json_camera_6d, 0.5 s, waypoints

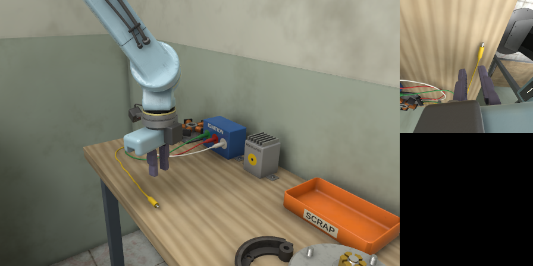R -76 64 646, 0 92 38, -58 31 -75, 21. Camera 1230, 1 -93 -38
{"arm": {"position": [-0.076, 0.064, 0.646], "rotation": [0.811, 0.220, -0.542, -0.584, 0.312, -0.749], "gripper": 0.021}}

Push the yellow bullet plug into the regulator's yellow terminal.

{"arm": {"position": [-0.089, 0.093, 0.632], "rotation": [0.581, 0.306, -0.754, -0.814, 0.219, -0.538], "gripper": 0.021}}
